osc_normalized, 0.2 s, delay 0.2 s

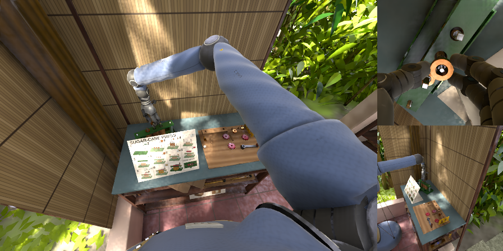R 853 96 206, 1 -2 -100, -70 -71 1, 24, tips 0 -24 176, 15 23 178, -15 22 178. Base. Head -13 46. Camera 138 -20 869, 68 -15 -72, -22 -98 0

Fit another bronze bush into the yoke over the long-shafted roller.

[-0.002, -0.002, -0.061, 0.000, 0.000, 0.000, 0.87, 0.000, 0.000, 0.000, 0.000, 0.000, 0.000, 0.000, 0.000, 0.000, 0.000, 0.000, 0.000, 0.000, 0.000]
